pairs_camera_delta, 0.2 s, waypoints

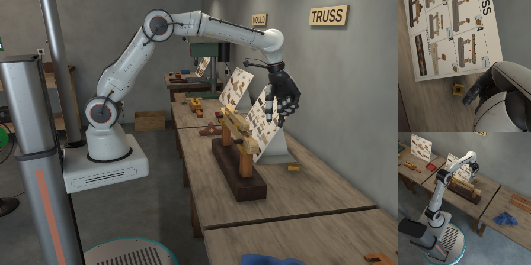R 300 -49 1106, -16 98 -13, 68 20 71, 43, tips 21 22 177, 21 110 178, 9 62 105, -14 57 94, -30 56 84. Base. Camera 592, -2 -93 -36

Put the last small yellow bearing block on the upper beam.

position x=+30 y=+33 z=-2 rotation rx=+6.6 ry=-5.6 rz=-0.9 grip=+1 thumb thumb_x=+0 thumb_y=+0 thumb_z=+0 index index_x=+0 index_y=+0 index_z=+0 middle middle_x=+0 middle_y=+0 middle_z=+0 ring ring_x=+0 ring_y=+0 ring_z=+0 little little_x=+0 little_y=+0 little_z=+0 | base forward=+0 left=+0 turn_left=+0.0
